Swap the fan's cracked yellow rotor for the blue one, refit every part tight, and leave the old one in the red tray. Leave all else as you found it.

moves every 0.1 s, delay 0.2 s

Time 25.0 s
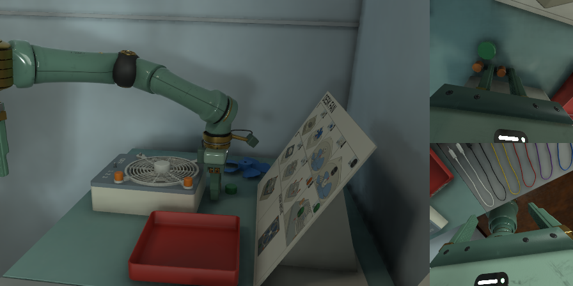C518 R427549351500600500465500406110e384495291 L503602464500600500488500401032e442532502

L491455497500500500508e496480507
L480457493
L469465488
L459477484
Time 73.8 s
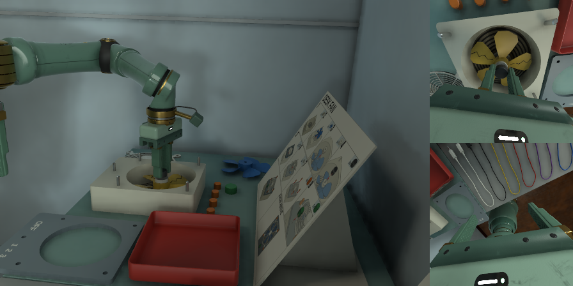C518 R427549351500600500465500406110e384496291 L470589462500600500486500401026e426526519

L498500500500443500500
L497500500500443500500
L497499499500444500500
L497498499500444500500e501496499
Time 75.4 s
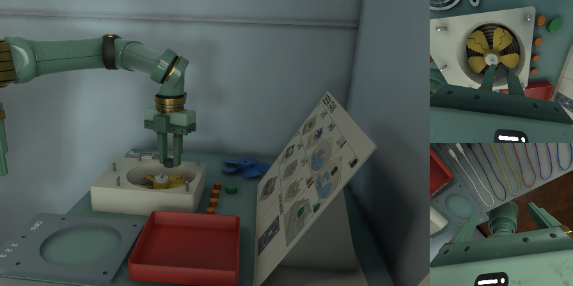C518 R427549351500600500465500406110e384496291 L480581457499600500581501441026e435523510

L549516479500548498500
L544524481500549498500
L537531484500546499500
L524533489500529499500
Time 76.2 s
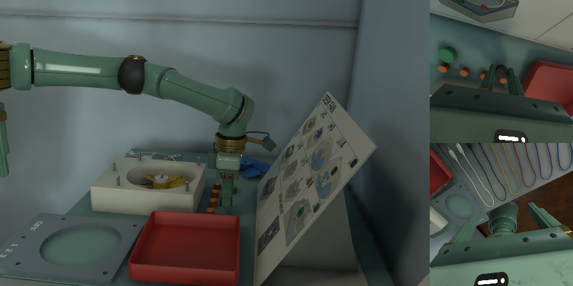C518 R427549351500600500465500406110e384496291 L510601443499600500488500401026e451535484

hold
L499500501
hold
hold
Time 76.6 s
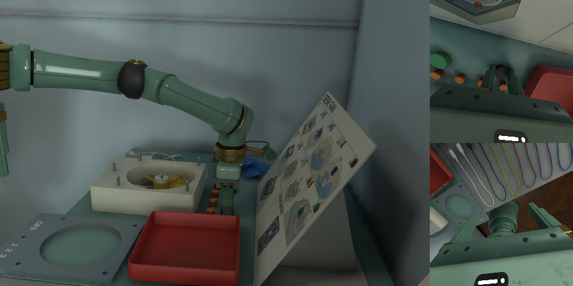C518 R427549351500600500465500406110e384496291 L510603443500600500488500401026e451536485

hold
L500499500500500500513
hold
hold
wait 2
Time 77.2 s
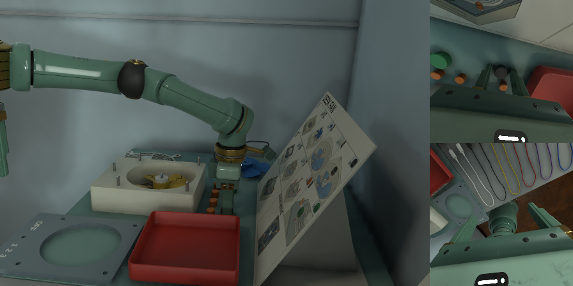C518 R427549351500600500465500406110e384496291 L510603443500600500488500401039e451536484

hold
L497488501
L492476503
L482467508
L471463513500500500511
L465461516
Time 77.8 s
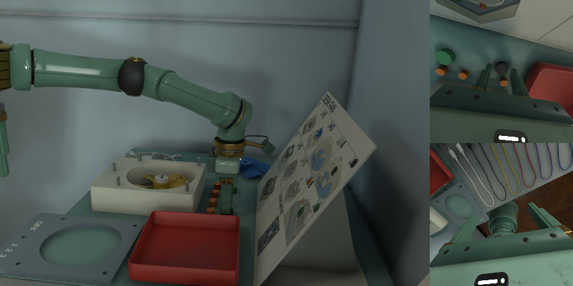C518 R427549351500600500465500406110e384496291 L508597444500600500488500401039e449532490

L461465517500500501500
L456480520
L452496522
L453504521
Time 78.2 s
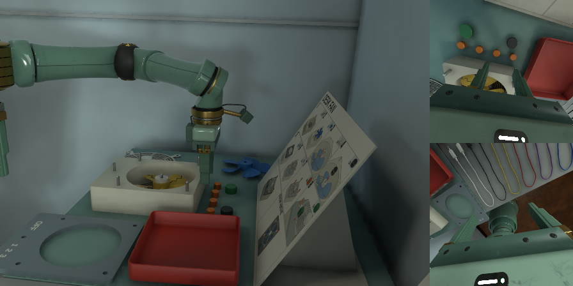C518 R427549351500600500465500406110e384496291 L493582451501600500488500401050e440526505

L457507519
L466507515
L476505510
L487502505
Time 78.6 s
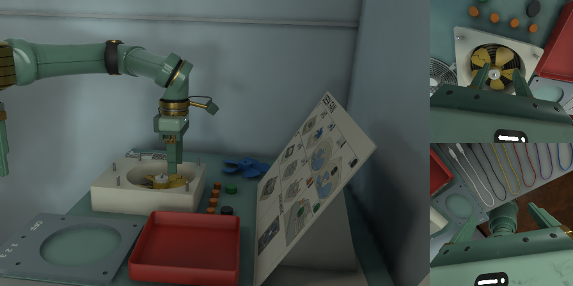C518 R427549351500600500465500406110e384496291 L475584460501600500488500401050e428527518

hold
L499500501
hold
hold
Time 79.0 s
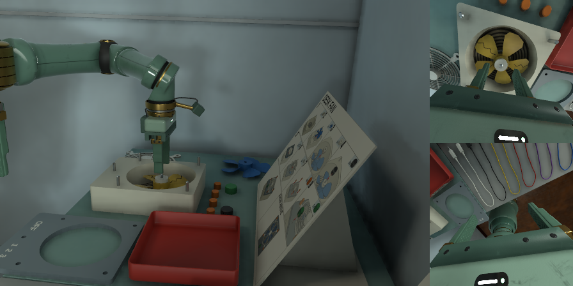C518 R427549351500600500465500406110e384496291 L470585462500600500488500401050e425527519

hold
hold
L499508500
L498515501
L498516501
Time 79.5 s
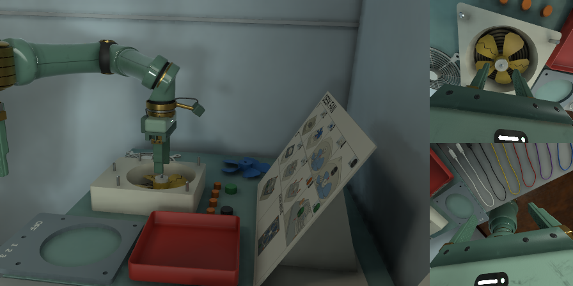C518 R427549351500600500465500406110e384496291 L470585462500600500488500401050e425527519

L498513501
L499509500
L499505500
hold
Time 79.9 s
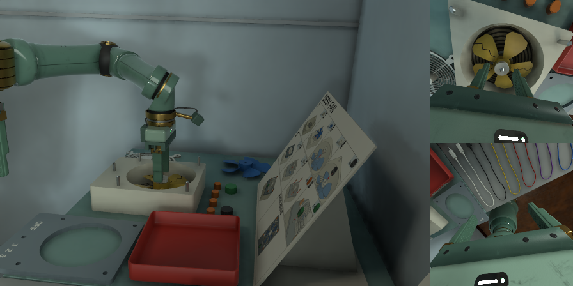C518 R427549351500600500465500406110e384496291 L470592462500600500488500401050e425528519

L500500500
L500500500500500500460
L500499500500500500460
L499499500500500500460
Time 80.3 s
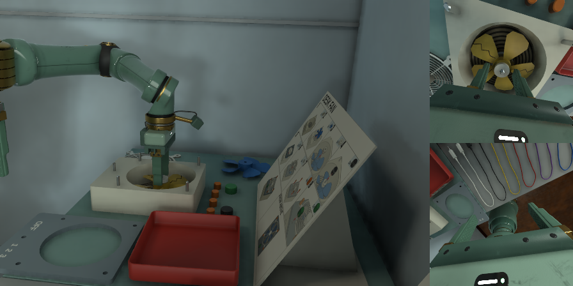C518 R427549351500600500465500406110e384496291 L470593462500600500488500401050e425529519

L499499501500500500490
L500500501500500500490
L500500501500500500490
hold
hold
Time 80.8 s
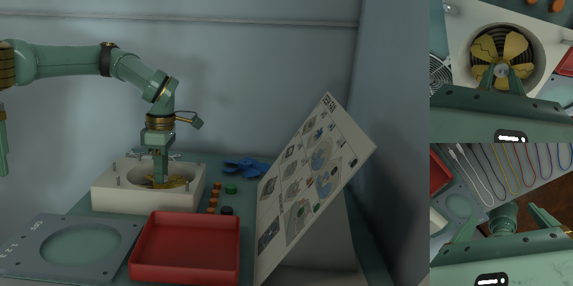C518 R427549351500600500465500406110e384496291 L470593462500600500488500401031e425529519

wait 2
L499489501
L500477500
L505465500e502489499
L512463499
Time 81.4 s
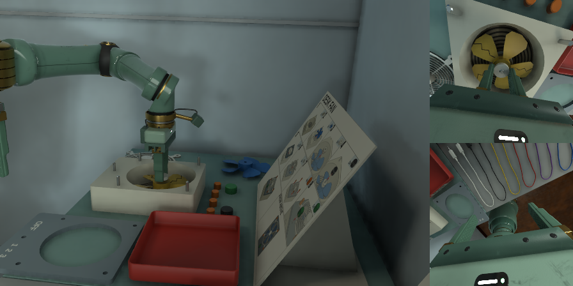C518 R427549351500600500465500406110e384496291 L470587462500600500488500401031e425528520

L527478498
L541499496
L548512496
L548516496
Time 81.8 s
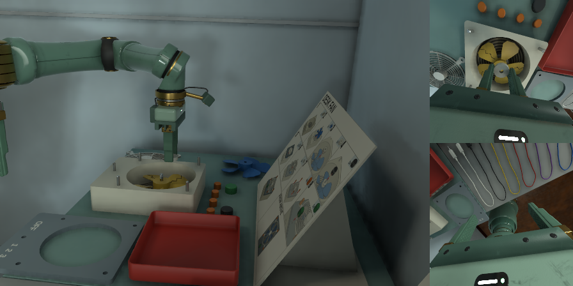C518 R427549351500600500465500406110e384496291 L480579461499600500488500401031e431525514

L546520496
L544524497
L539530497
L532532498
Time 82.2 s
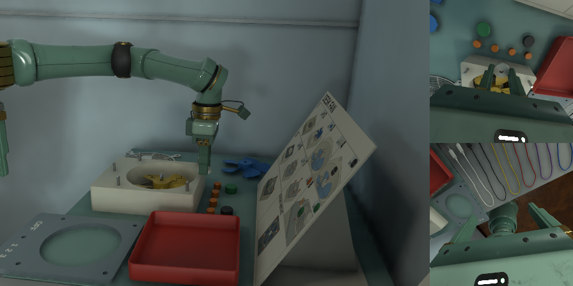C518 R427549351500600500465500406110e384496291 L500588459498600500488499401031e442528502

L520530499
L510526500
L503519500
L500513500
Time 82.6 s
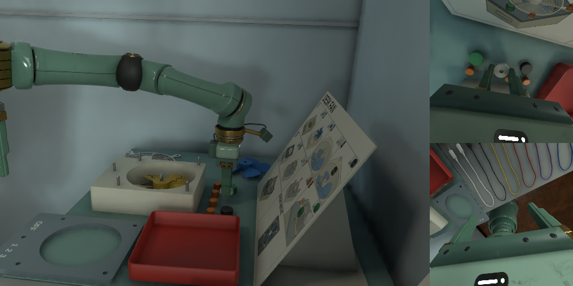C518 R427549351500600500465500406110e384496291 L510600458499600500488499401031e447534493

hold
hold
hold
L500500500500500500513
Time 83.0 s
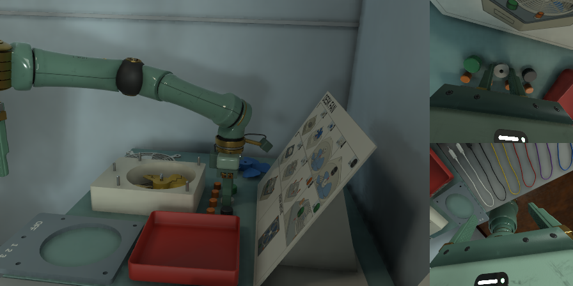C518 R427549351500600500465500406110e384496291 L510604458500600500488500401031e447536493

hold
hold
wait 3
L499488500
L497477500
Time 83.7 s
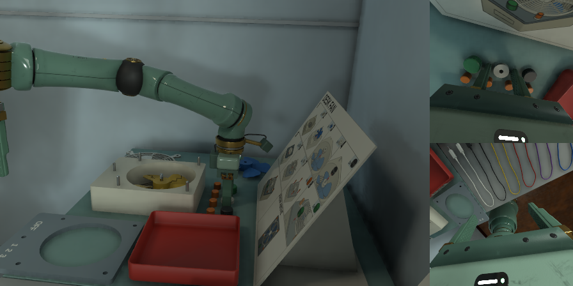C518 R427549351500600500465500406110e384496291 L510604458500600500488500401044e447536493

L488467501
L476465502500500500516
L463471503
L454480504e476487532
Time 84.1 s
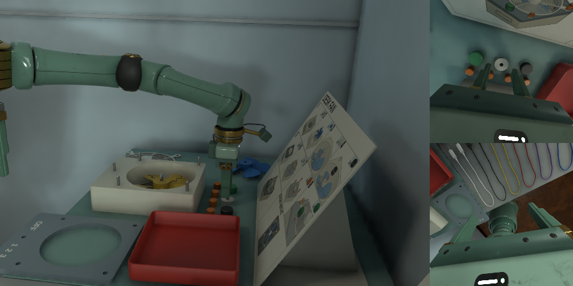C518 R427549351500600500465500406110e384496291 L507594458500600500488500401049e444531499

L449490504
L448497504
L451501504
L457501504
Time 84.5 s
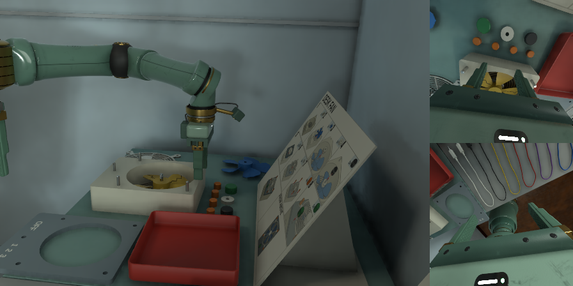C518 R427549351500600500465500406110e384496291 L488587460501600500488500401060e433527512

L466500503
L475500502
L487501501
L495501500
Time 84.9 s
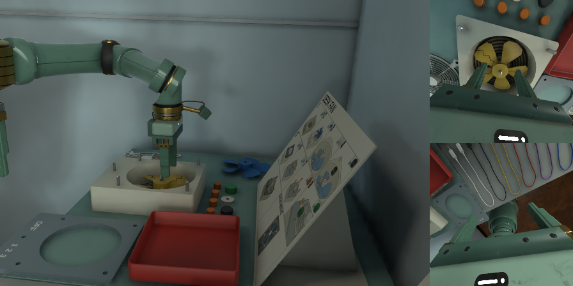C518 R427549351500600500465500406110e384496291 L472587462501600500488500401060e425527519

hold
hold
hold
hold
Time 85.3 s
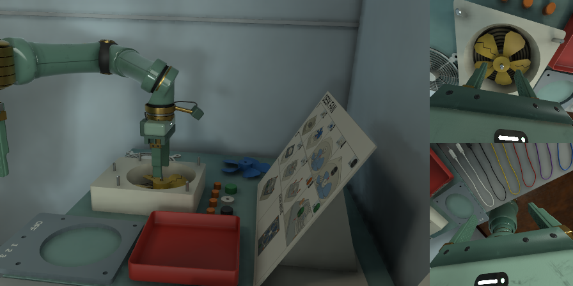C518 R427549351500600500465500406110e384496291 L470587462500600500488500401060e425527520

hold
L500508500
L500516500
L500517500
L499513500
L499508500
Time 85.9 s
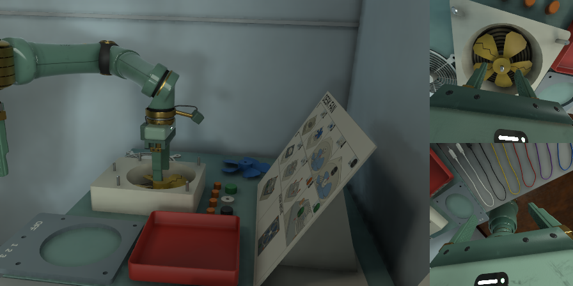C518 R427549351500600500465500406110e384496291 L470592462499600500488500401060e426528519

L499505500
L500502500
hold
hold
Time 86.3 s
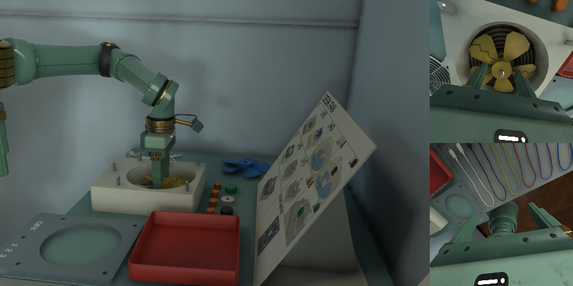C518 R427549351500600500465500406110e384496291 L470595462500600500488500401060e426529519

L500499500500500500460
L500500500500500500460
L500500500500500500460
L499500501500500500490
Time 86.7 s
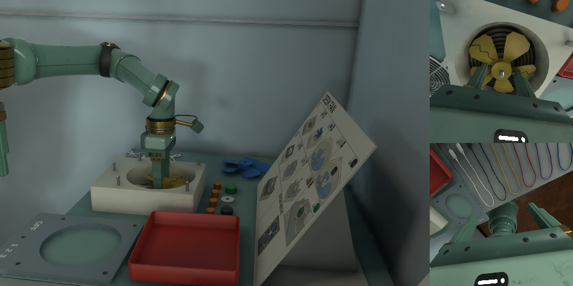C518 R427549351500600500465500406110e384496291 L470595462500600500488500401041e426529519

L499500500500500499490
L499500500500500500490
L499500500500500500500
hold
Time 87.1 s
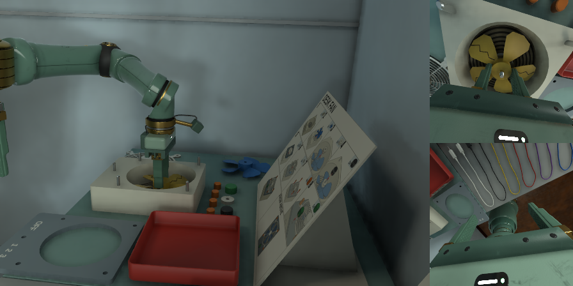C518 R427549351500600500465500406110e384496291 L470595462500600500488500401041e426529519

hold
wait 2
L500489500
L500476500
L499462500
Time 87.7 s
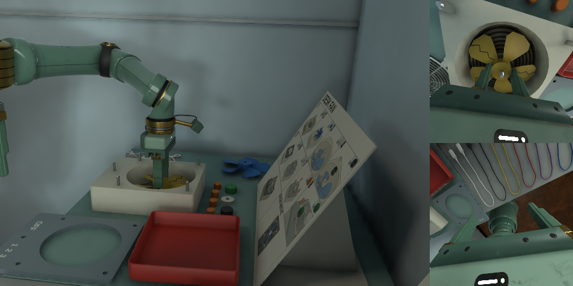C518 R427549351500600500465500406110e384496291 L470594462500600500488500401041e425528519

L500456497
L506459485
L512470470e527488478
L516486458
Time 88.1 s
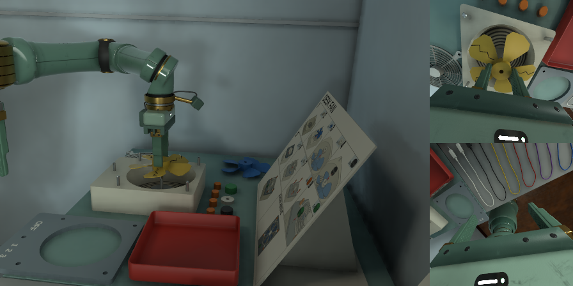C518 R427549351500600500465500406110e384496291 L471577460500600500488500401041e427525518

L517498453
L517505451
L518506451
L519506451
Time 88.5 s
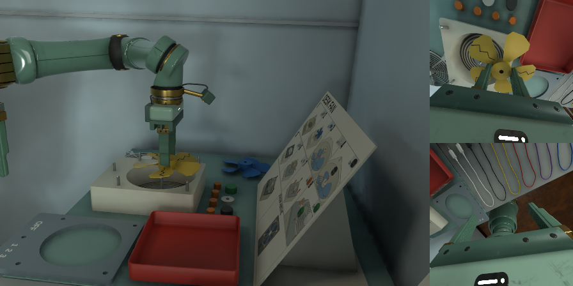C518 R427549351500600500465500406110e384496291 L477575441499600501488500401041e441522504

L518507451
L517511452
L517516454
L515519458
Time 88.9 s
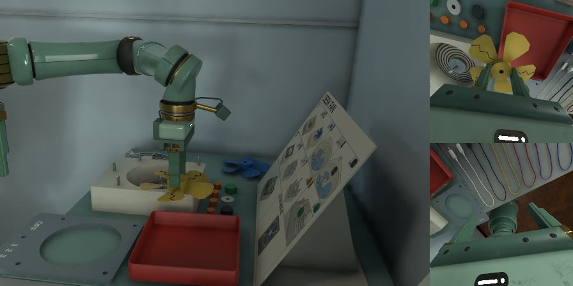C518 R427549351500600500465500406110e384496291 L485578420499600501488501401041e452523484

L513520465
L510517474
L507512482
L503506490
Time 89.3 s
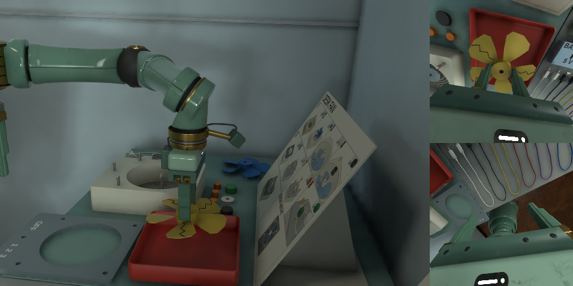C518 R427549351500600500465500406110e384496291 L490586404499600500488500401041e456527469

hold
hold
hold
L500500501
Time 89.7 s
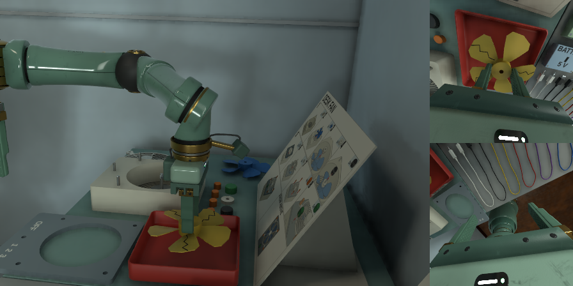C518 R427549351500600500465500406110e384496291 L491587402500600500488500401041e456529466

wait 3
L499504504
L498510508
L498520507
L499526503
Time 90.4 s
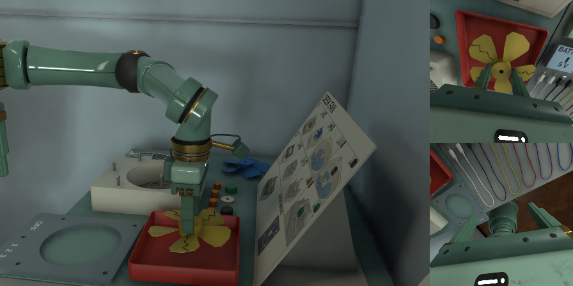C518 R427549351500600500465500406110e384496291 L491589403500600500488500401041e456530468

L499523500
L499515500
L499506500
hold
